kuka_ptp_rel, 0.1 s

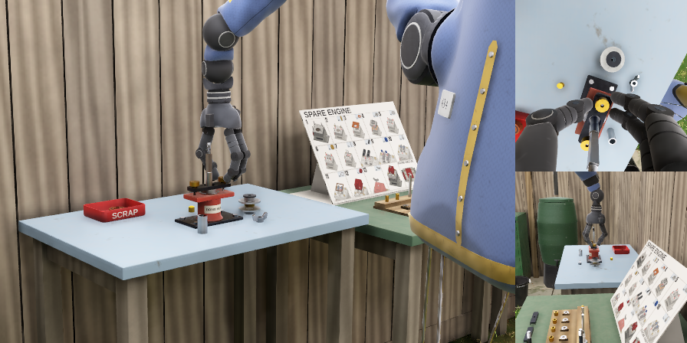R joints 7 125 -50 107 -43 25 -34, 356 -858 916, -4 4 -100, -67 74 6, 29, tips 0 -26 176, 15 25 178, -15 25 178. Torso joints 649. Base. Camera 773 1176 1322, -24 -95 -19, -97 24 1

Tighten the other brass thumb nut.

GRIP(24.6)
SET_thumb({thumb_x 0.0, thumb_y -2.8, thumb_z 1.1})
SET_index({index_x 0.0, index_y 1.7, index_z 1.1})
SET_middle({middle_x 0.0, middle_y 2.8, middle_z 2.1})
